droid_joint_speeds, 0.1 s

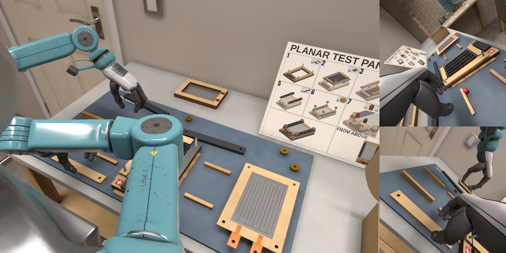R joints 90 -22 -96 94 47 -104 112, 347 176 50, 0 0 -100, 100 1 0, 39, tips 15 20 125, 21 74 125, 4 73 125. L joints 89 41 -74 83 106 -70 -43, 552 155 112, 0 0 -100, -17 99 0, 33, tips 15 -23 124, 21 -71 125, 4 -71 125. Torso joints 267. Base. Camera 64 -313 614, 66 35 -67, 47 -88 0

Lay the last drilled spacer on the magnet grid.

[-0.31, 0.01, -0.03, -0.07, -0.31, -0.03, -0.11, 0.60, 0.000, 0.000, 0.000, 0.000, 0.000, 0.000, 0.000, 0.000, 0.000, 0.02, 0.00, 0.01, 0.00, 0.01, -0.01, 0.01, 0.66, 0.000, 0.000, 0.000, 0.000, 0.000, 0.000, 0.000, 0.000, 0.000, -0.008, 0.000, 0.000, 0.00]
